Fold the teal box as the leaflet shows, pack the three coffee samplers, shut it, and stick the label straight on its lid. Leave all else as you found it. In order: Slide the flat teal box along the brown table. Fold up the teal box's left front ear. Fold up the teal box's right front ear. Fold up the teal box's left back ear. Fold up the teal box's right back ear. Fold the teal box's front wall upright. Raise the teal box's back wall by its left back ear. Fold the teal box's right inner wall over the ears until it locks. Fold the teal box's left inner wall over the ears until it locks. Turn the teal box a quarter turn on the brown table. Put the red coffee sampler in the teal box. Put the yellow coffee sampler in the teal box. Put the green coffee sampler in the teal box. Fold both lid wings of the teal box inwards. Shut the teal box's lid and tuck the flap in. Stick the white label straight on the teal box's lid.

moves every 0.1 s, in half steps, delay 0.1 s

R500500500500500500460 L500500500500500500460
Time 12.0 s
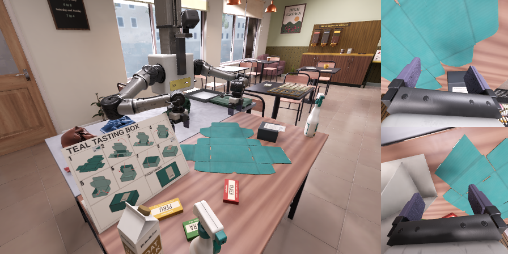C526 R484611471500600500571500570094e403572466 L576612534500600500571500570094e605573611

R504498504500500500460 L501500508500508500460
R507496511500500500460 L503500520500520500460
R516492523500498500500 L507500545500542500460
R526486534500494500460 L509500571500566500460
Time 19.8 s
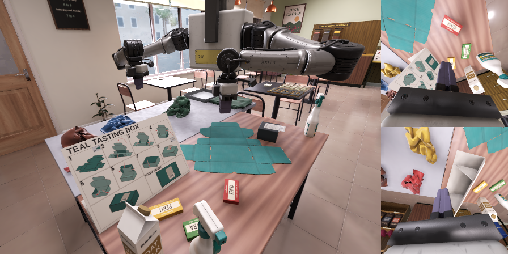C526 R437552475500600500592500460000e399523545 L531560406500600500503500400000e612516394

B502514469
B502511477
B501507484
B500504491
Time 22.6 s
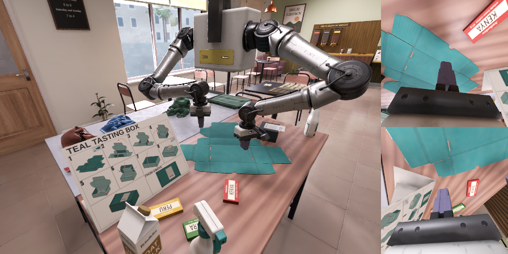C526 R515599452505600495598495481000e444558501 L564617430500600500404500471000e627531395

R546610475504492504500e567542493 L552570536500542500500
R540614477504494504500e568540497 L546568529500540500500
R538614477502494504500e567532493 L542566527500536500500
R532608480502494502500 L529564520500526500500
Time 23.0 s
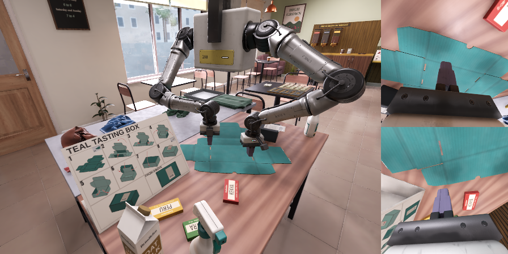C526 R525621447501600499599499486000e459566498 L574631437500600500400500500000e628537398

R523600484502494502500 L519560513500514500500
R513586491 L508554505500506500500
R506574496 L504548500
R500556500 L500538500
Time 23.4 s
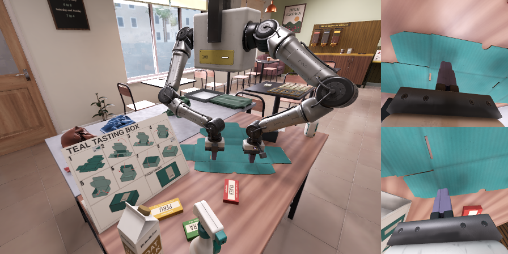C526 R530641444500600500599500490000e471571496 L578643439500600500401500510000e626543400

R498540500 L498528502
R500520498 L498516500
R500508498
hold
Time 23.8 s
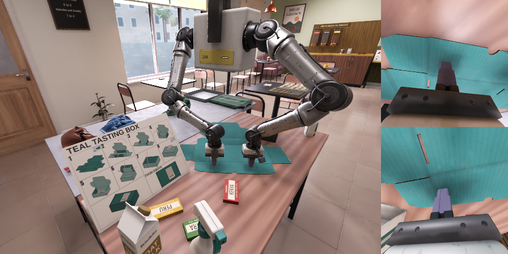C526 R530648444500600500599500490000e475573498 L577648439500600500401500510000e623546401

hold
R500512500 L502512500
R500524500 L502524500
R500526500 L502526500
R498520502 L498520500
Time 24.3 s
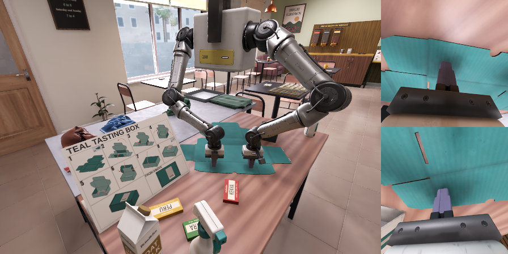C526 R530651444500600500599500490000e477574498 L578651439500600500401500510000e623547402

R496510504e498498498 L494512500
R491510509500502500500 L488510503500502500500
R481510519500506500500 L477510506500506502500
R470510532500510500500 L465510511500510502500
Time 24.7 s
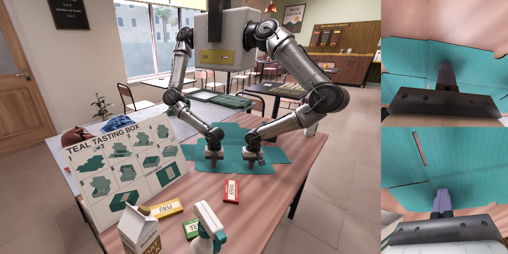C526 R530652444500600500599500489000e477573498 L578652439501600500401501510000e622549402

R456510547502514502500 L451510518500514502500
R450510555502516502500 L442510524500516502500e448524496
R448510558500518500500 L440510528500518502500
R445510562500518500500 L438510528500520500500
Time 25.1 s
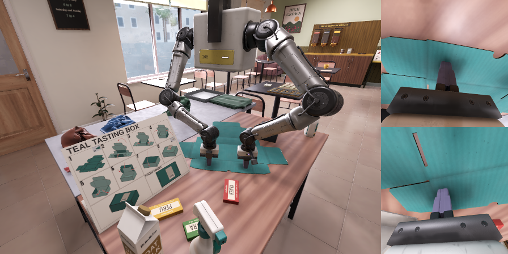C526 R523652450500600500598500481000e469575504 L570652442500600500402500519000e615551402

R443510568500520500500e445502560 L434510531500520500500
R445510570500520500500 L431510533500520500500
R445510570500520500500 L431510533500520502500
R447510568500520502500 L433510533500520502500
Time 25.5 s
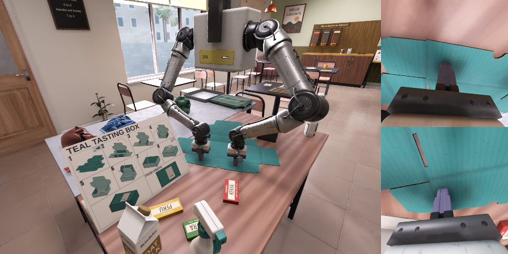C526 R512652462500600499595499468000e458575515 L558652447501600500405501532000e603556402

R453510563500520502500 L440510532500520500500
R458510559500518500500 L444510530500518500500
R464510552502514500500e471494544 L452510527500514502500
R471510544502512500500 L460510523500512502500
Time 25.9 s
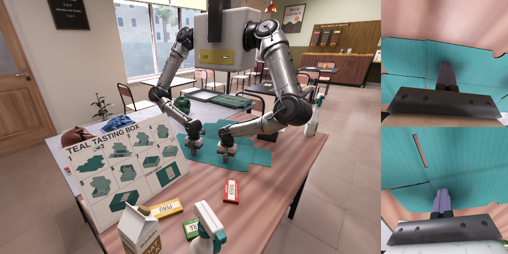C526 R503652473500600499590499456000e450575528 L546652452500600500410501544000e592560403

R480510533500508500500 L473510516500508500500
R486510525500506500500 L481510513502506500500
hold
hold
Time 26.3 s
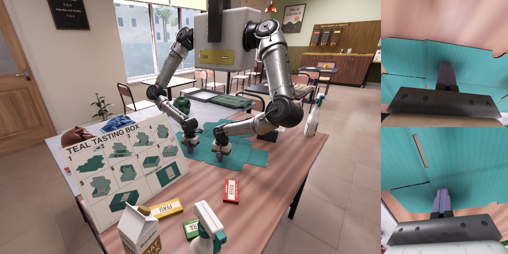C526 R499652478501600499587499451000e446574533 L541652455500600500413500550000e586561405

hold
R495500510502500502500
R489490509502498502500 L496510504
R473482512 L498510502
R455478517500496500500
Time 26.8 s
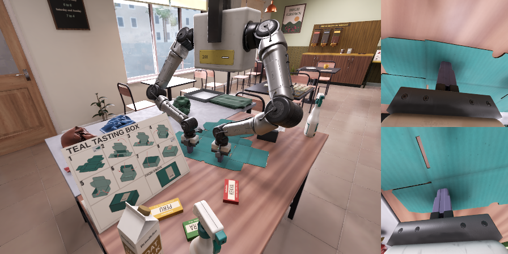C526 R498652479500600500587500451000e446574534 L541652455500600500413500550000e586561404

R436486529 L500510500
R425496541e451466545
R418502546e452464547
R423504544e458464547
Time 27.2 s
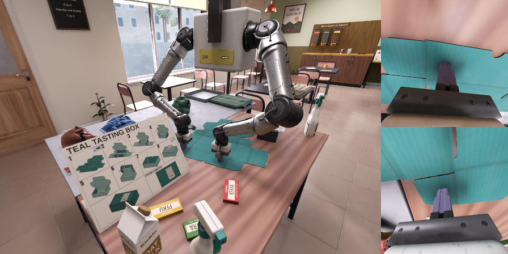C526 R487649484500600500588500452000e437569540 L541652455500600500413500550000e586561404

R435504537e469472540
R452504529e478478528
R473502514
hold
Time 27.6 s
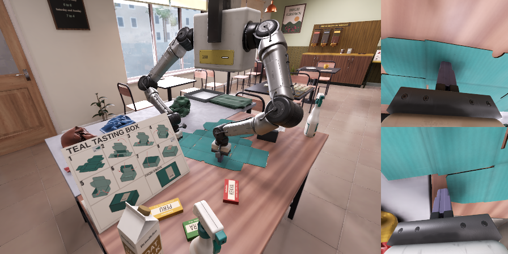C526 R473649492500600500588500452000e430562548 L541652455500600500413500550000e586561404

hold
hold
R502510500
R502520500
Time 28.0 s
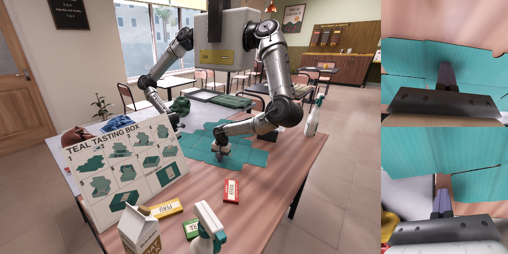C526 R472650492500600500588500452000e430562549 L541652455500600500413500550000e586561404

R506520500
R506512498
R510506495
R513502493
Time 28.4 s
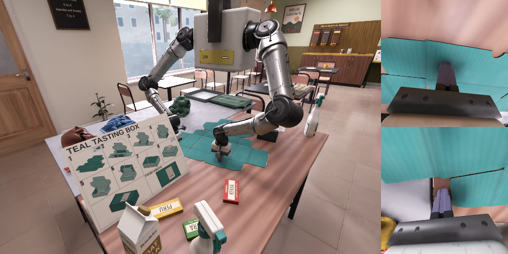C526 R473653492500600500588500452000e432564548 L541652455500600500413500550000e586561404

hold
R506498498
R506490498
R506478498
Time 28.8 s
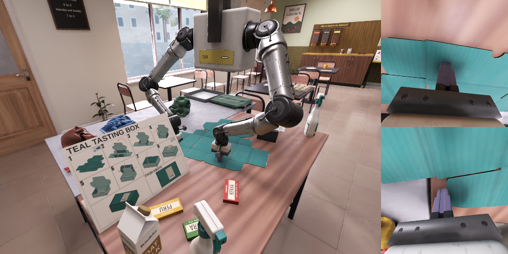C526 R474653491499600500588501452000e432564547 L541652455500600500413500550000e586561404

R510464497
R515456493
R523450490
R527450486
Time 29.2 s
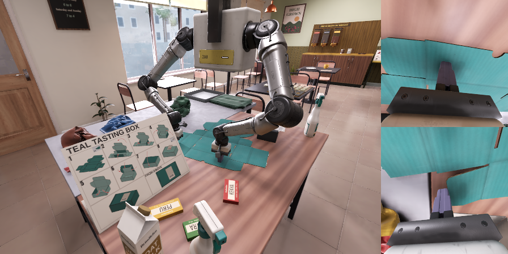C526 R475645491499600501588501452000e431563548 L541652455500600500413500550000e586561404

R535456483e497498482
R539464481
R550474476
R558488470
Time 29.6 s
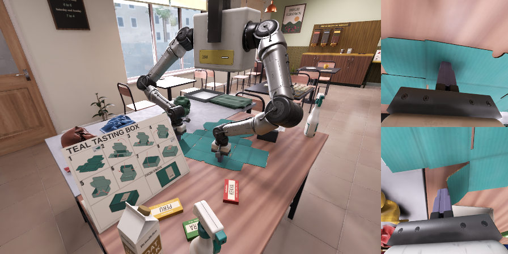C526 R481636487499600500588501452000e430562545 L541652455500600500413500550000e586561404

R567504465
R567516465
R558524468e543530455
R552536472e545528459
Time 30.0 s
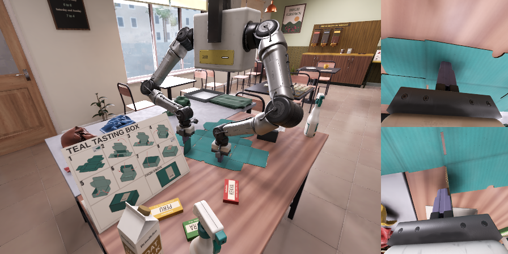C526 R494637480500600500588500452000e437568537 L541652455500600500413500550000e586561404

R544554477e544528469
R533556482e542524477
R521550491
R510540497
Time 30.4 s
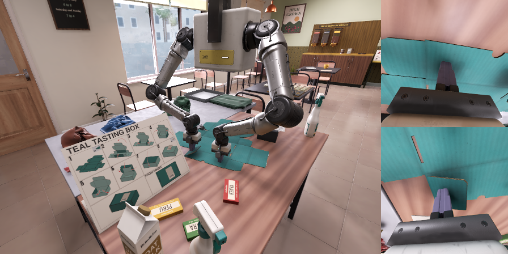C526 R502647476500600500588500452000e446573530 L541652455500600500413500550000e586561404

R502526500
hold
R498508502
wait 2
R496472504
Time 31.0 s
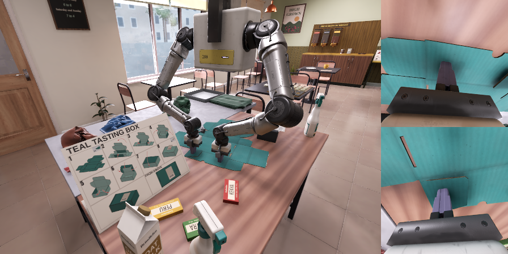C526 R503651475500600500588500452000e449575529 L541652455500600500413500550000e586561404

R494436504
R498404500e466476496
R506400496e473478486 L502510498
R515430491e489488481 L506502496500500500500
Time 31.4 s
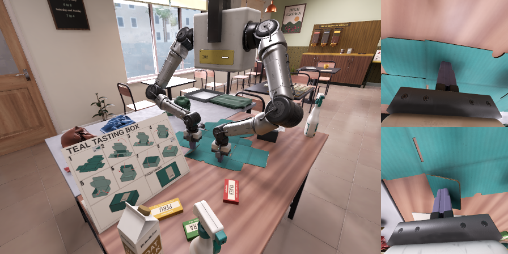C526 R503640476500600500588500452000e445572530 L541652455500600500413500550000e586561404

R521482489 L513494493500498500500
R521548489 L534486480
R515592493 L554482468500496500500
R508596497 L575488457
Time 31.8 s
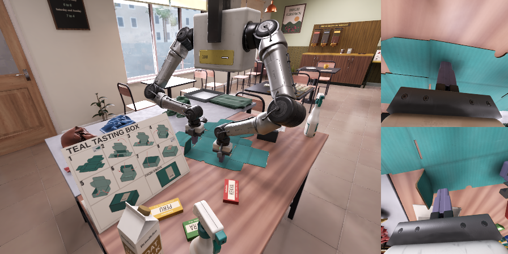C526 R506635474500600500588500452000e446572527 L543651454500600500413500549000e589559403

R504574498e526514498 L588496452
R500548500e514508495 L590502450
R498532500 L586504452
R500516500 L571506463
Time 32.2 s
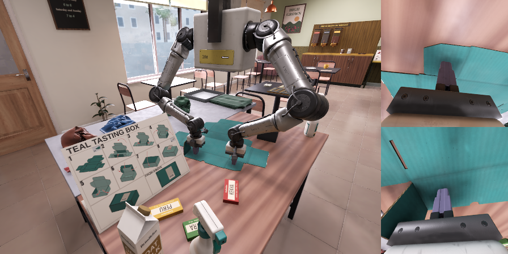C526 R507651473500600500588500452000e452576526 L560649444500600500412500548000e604552399

L554508472
L527512486
L508514497e494504502
L494514504
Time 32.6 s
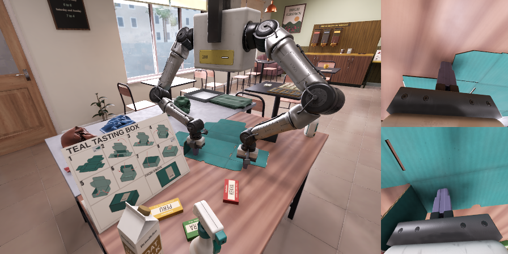C526 R507652474500600500588500452000e452576526 L571651438500600500412500548000e613547398

L492510503
L490506505
L490502505
L490502505
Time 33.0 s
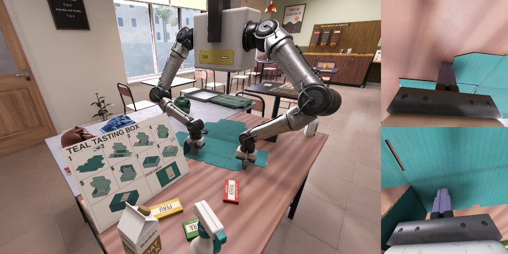C526 R507652474500600500588500452000e452576526 L570653439500600500412500548000e611549398

L492500503
L492490503
L492478505
L487464507
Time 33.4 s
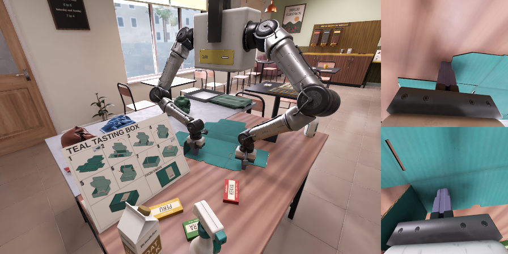C526 R507652474500600500588500452000e452576526 L569652439501600500412501548000e611548398

L483456509
L477450512
L471450516
L462454519
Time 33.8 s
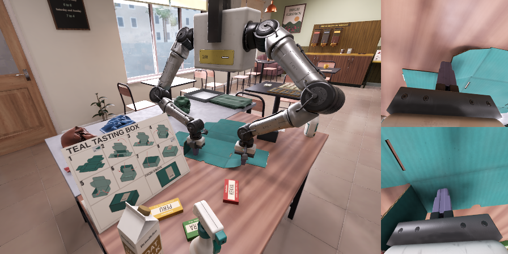C526 R507652474500600500588500452000e452576526 L568644440501600500412501548000e612546396

L458462523
L450476528
L442490532
L435504535502500504500
